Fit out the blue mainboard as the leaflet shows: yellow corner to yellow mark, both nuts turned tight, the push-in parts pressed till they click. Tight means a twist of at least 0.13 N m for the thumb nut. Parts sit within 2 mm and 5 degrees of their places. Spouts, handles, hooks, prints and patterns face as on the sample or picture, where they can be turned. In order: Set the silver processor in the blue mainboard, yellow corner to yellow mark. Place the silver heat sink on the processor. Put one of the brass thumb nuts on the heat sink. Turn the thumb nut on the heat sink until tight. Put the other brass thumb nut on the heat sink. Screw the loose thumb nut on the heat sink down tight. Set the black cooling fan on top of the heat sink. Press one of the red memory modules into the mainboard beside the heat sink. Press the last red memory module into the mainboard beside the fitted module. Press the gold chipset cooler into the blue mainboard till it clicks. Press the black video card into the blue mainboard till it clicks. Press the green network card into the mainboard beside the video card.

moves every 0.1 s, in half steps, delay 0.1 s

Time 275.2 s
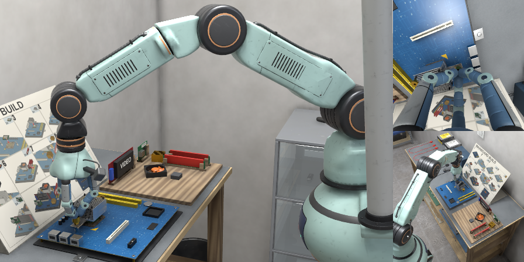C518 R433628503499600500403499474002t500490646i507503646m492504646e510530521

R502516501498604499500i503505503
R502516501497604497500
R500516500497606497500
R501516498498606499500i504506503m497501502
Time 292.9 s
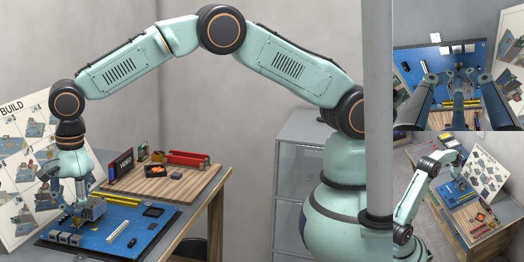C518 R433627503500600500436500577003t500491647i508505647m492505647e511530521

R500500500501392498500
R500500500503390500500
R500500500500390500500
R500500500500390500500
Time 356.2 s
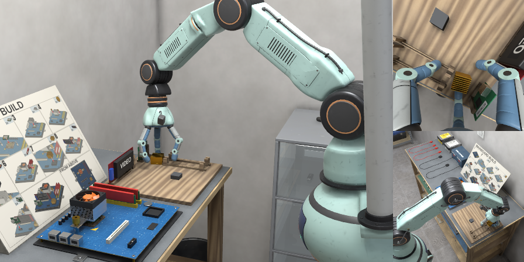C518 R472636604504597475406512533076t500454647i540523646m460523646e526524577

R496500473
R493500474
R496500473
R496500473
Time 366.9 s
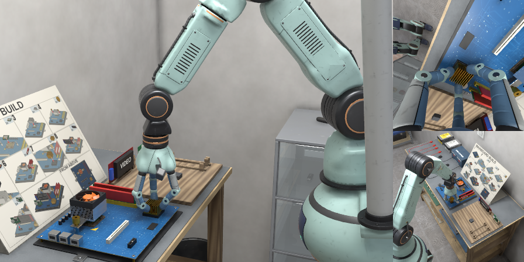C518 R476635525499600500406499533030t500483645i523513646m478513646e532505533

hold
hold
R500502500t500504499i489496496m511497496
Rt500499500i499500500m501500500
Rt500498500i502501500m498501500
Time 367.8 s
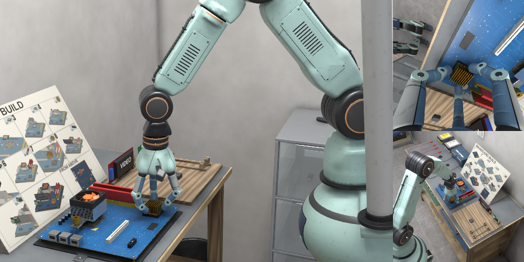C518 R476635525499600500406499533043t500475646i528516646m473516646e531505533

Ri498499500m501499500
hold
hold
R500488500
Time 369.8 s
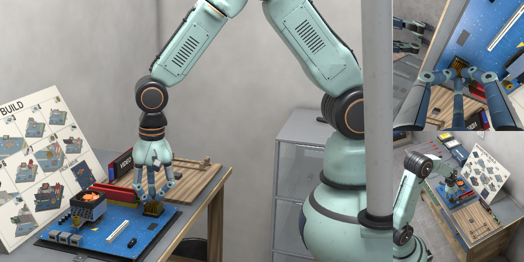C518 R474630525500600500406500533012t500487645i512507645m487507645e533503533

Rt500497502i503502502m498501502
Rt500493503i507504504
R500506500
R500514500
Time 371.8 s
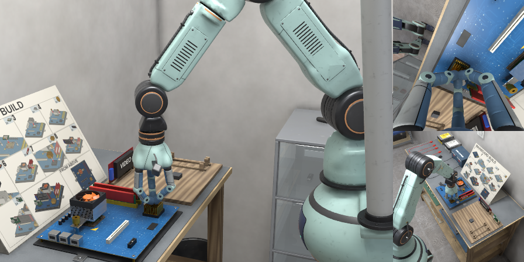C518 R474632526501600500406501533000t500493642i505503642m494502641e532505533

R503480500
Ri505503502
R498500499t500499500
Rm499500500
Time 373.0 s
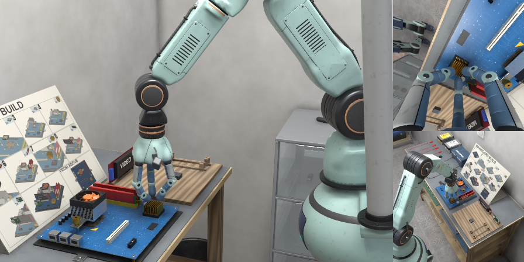C518 R474629526500600500406500533016t500484646i514508647m486508647e534503534

R487454523t500489500i510506500m490506500
R474448548t500489500
R461458571
R450470588500502500500
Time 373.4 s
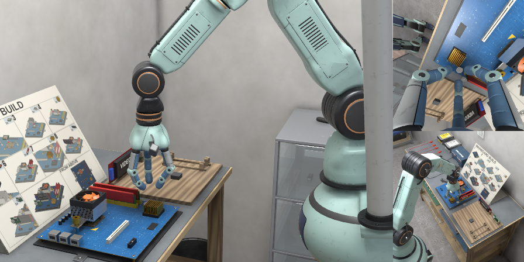C518 R472622529500600500405500533027t500478646i519511647m482511647e537501536

R446484593
R446494595
R448498594
R446500595502502501500
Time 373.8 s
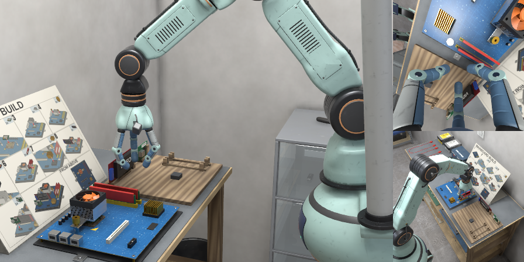C518 R462616548500600499406500534039t500473646i524514647m476514647e532505543

R448500594
R451504586
R457508576
R469520555
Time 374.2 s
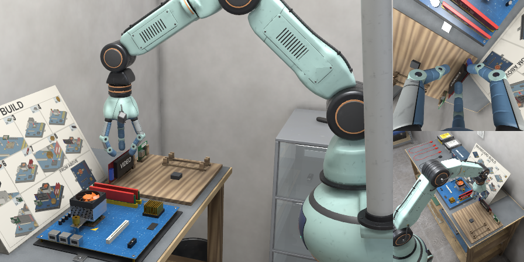C518 R449617570500600499406500534039t500472646i524514647m476514647e524514552

R482530532
R492524514
hold
hold
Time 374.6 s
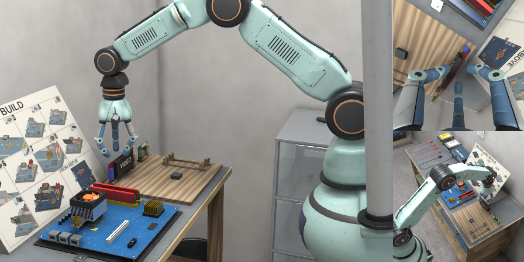C518 R445621578500600499406500534039t500473646i524514647m476514647e520520556

R500500500
R500502500501502498500
R500512500
R500522497
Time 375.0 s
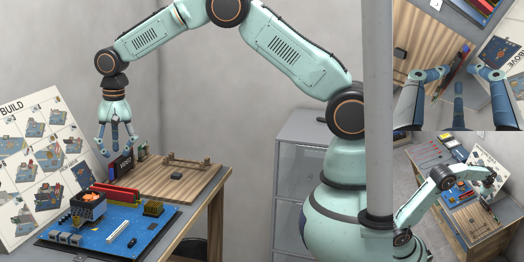C518 R445621579500600500406500534039t500472646i524514647m476514647e519520556

R500526497
R500524500
R500514500
R500506500
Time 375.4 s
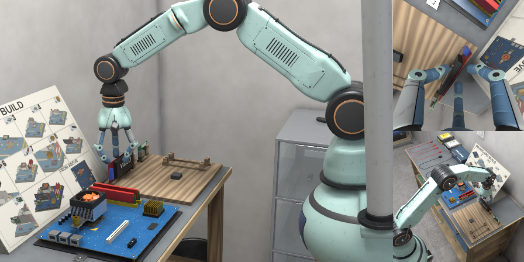C518 R445626578500600500406500535039t500472646i524514647m476514647e518522556

hold
hold
R500498500t500505500i495497500m505497500
hold
Rt500505500i495497500m505497500
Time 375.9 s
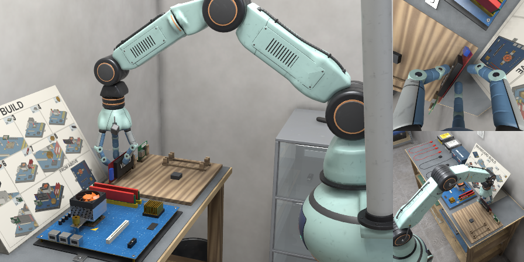C518 R444627578500600500406500535037t500473646i523513647m477513647e518523556

R499500502t500505500i495497500m505497500
Rt500505500i495497500m505497500
R500500500t500499500i495497500m505497500
R500500500t500499500i495497500m505497500
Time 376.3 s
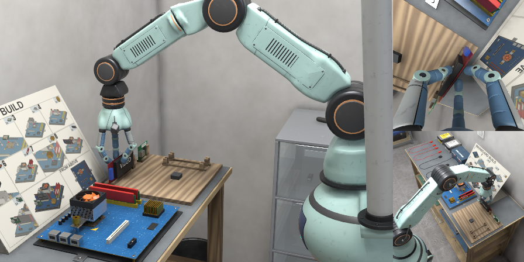C518 R444627578500600500406500535024t500478647i517510647m483510647e518523556

Ri494497499m501499499
Ri494496499
R500498500t500501499i494496499
R500484500i495496499
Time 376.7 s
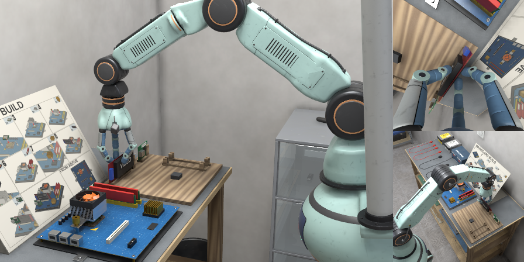C518 R444627578500600500406500535020t500477647i512508647m486508647e518523556

R500468500t500503499i498498499
R501460498t500515494i485490490m514492492
R501458498t500526487i473483477m527484480
R501456493t500532481i467478467m533481472
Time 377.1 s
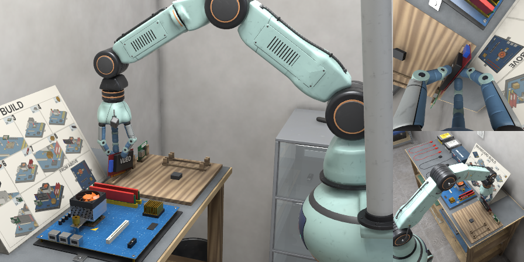C518 R444621578500600500406500535015t500478647i508507647m488507645e519520556

R503452484t500531481i471478470m526482477
R507452457t500531481
R511460429i472478471m526482475
R511472409i472477471
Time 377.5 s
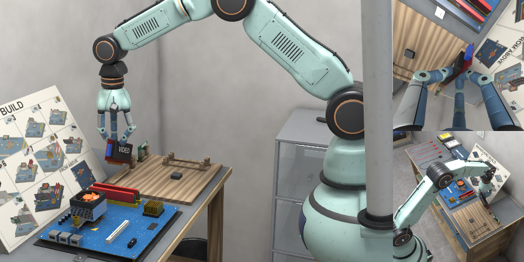C518 R445612574500600500406500535008t500480646i504506645m494506643e523515553

R513484400
R513494398
R513498398
R513498398
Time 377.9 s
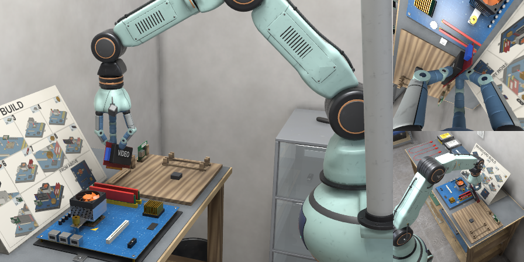C518 R448608553500600501406500535008t500480646i505506645m494506643e527510544

R514500396i473476471
R514500396
R514502396
R515506399
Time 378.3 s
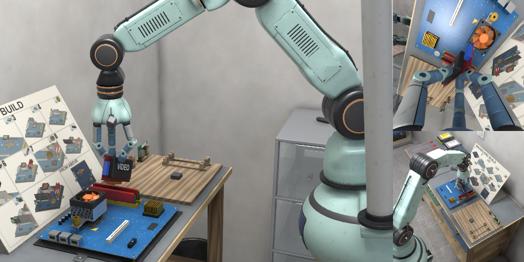C518 R451608531500600501406500535008t500480646i505506645m494506643e529507535

R513512400t500530482i474475472
R513520408
R511530419
R507538437
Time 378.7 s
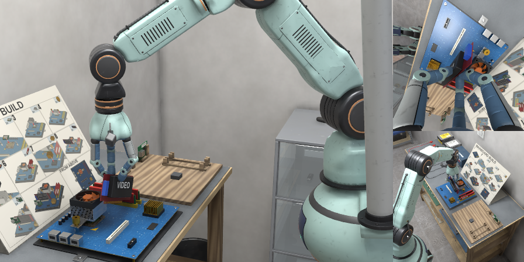C518 R454611510501600501406500535008t500480646i505506645m495506642e529508527

R505544458497498500500
R503542477
R502534491
R501520498
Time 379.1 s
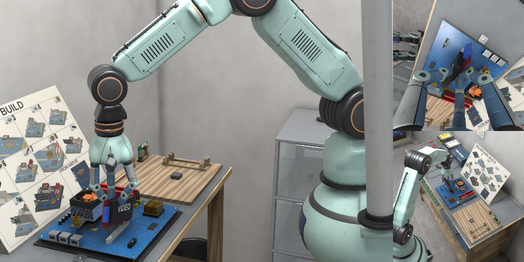C518 R455619500500600500406500534008t500480646i506506645m496506642e525511522

hold
R500506503500500500500
R500506503
hold
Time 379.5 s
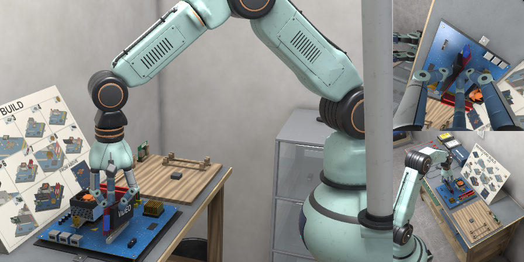C518 R455621499500600501406500535008t500480646i506506645m496506642e525512521

R502506501501500498500
R500506500510502498500i474474472m524482477
R498508499519504495500
R498510499523506493500
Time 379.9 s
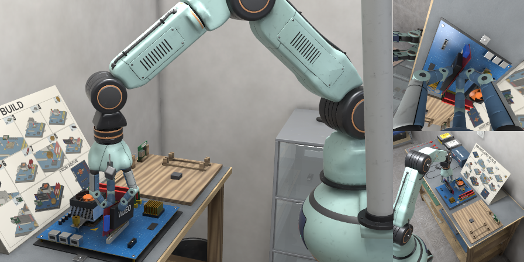C518 R455621499501600506407499536008t500479646i506505645m496506642e524513520

R497510500521504493500
R499508502514502496500
R500504503
hold
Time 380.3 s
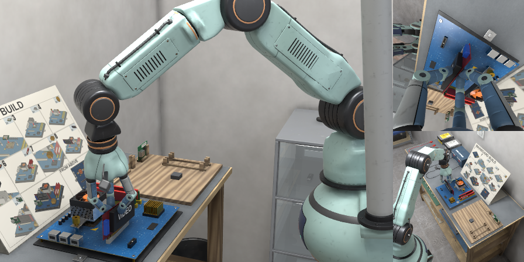C518 R454623499505598518408498538008t500479646i506505646m496506642e521517516

hold
R500500500504500498500
R498498499511502496500t499531481
R497496497511502496500
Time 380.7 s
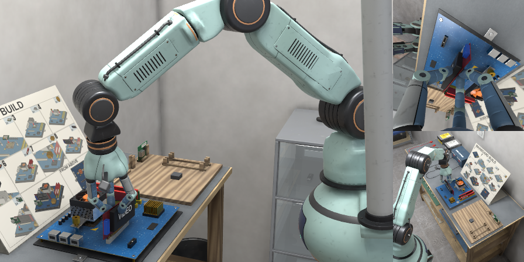C518 R454623499506598519408498538008t500479646i506505646m497506642e521518515

R498496499508500496500
R500496500504500498500
hold
hold
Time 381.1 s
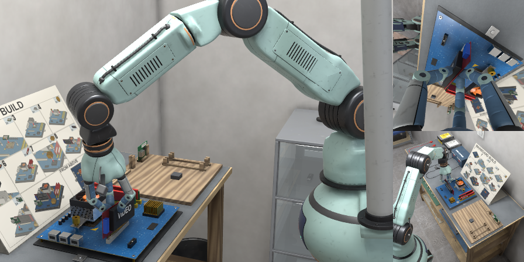C518 R454622499509596525408498539008t500479646i506505646m497506642e519520513

hold
R500500497505500497500
R500498497511500496500
R500498497511500496500t499531481i475474472
R500496497508500496500
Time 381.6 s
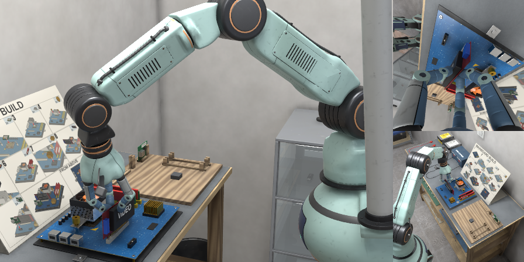C518 R454622499510595529408498539008t500479646i506505646m497506642e518522512

R500498500505500497500
hold
R500500500
hold
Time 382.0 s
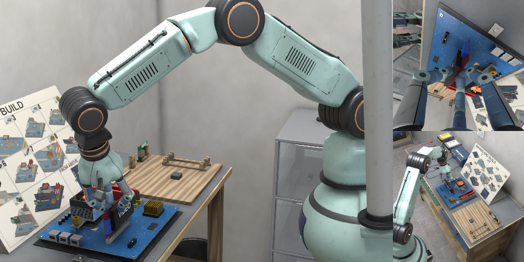C518 R454622499512594533408499539008t500479646i508505646m498506641e517524510

Rt499535476i470473467m524481473
R499500502503506503500t499537474i468473464m526480470
R499500502505512507500t499536476i468472463
R500504500503510505500t499535476
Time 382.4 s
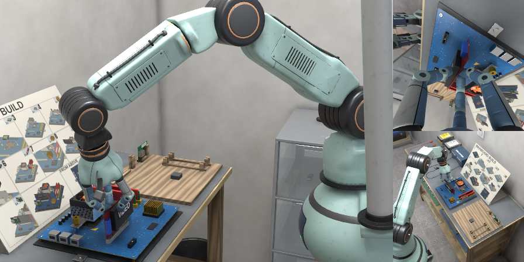C518 R454622499512593533408498540008t500480646i508505646m499506641e517524510

R500506500
R500510500
R500516500
R500522500
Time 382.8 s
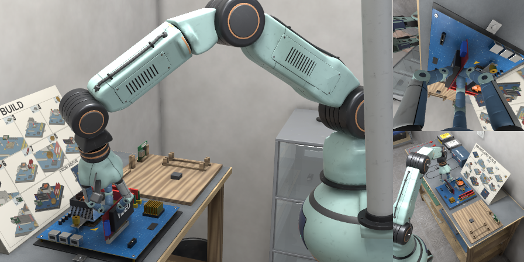C518 R454622499511593534410495544008t500480646i508504646m499506641e517524510

R502528501
R502534501t500534478i461478459
R502538501
R502538501
